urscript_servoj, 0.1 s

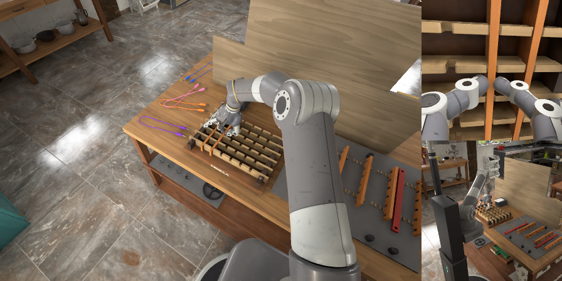R joints -28 57 14 75 -21 51 -59, 599 438 77, 1 14 -99, 7 99 14, 4, tips 0 -16 175, 30 98 175, 0 12 177, -30 95 176. Torso joints 832. Base. Camera 5 193 872, 52 28 -81, 48 -88 0
servoj([-0.4944, 0.9993, 0.2396, 1.3008, -0.3697, 0.8893, -1.0232])
rq_move(248)
set_thumb([0.000, -0.016, 0.175])
set_index([0.030, 0.098, 0.175])
set_middle([0.000, 0.012, 0.177])
set_ring([-0.030, 0.095, 0.176])
set_torso([0.832])
set_base([0.000, 0.000, 0.0000])

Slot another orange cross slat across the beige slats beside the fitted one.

rq_move(255)
set_thumb([0.000, -0.013, 0.174])
set_index([0.030, 0.098, 0.176])
set_middle([0.000, 0.006, 0.175])
set_base([0.000, 0.000, 0.0002])
